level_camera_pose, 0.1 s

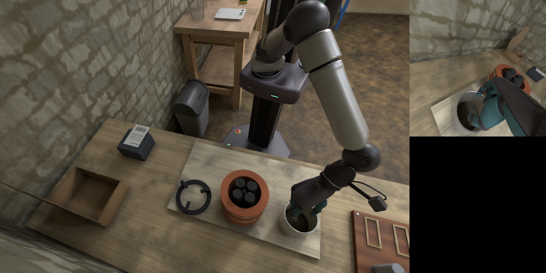R 239 656 157, 5 97 -23, -98 0 -20, 27, tips 15 17 125, 15 76 126, 6 43 74, -10 41 66, -21 40 59. Camera 1600, -8 81 58, 100 10 0
R560664289505597477402500480027t500500500i500500500m500500500r500500500l500500500

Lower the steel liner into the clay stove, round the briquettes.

R560665289505597476402500480027
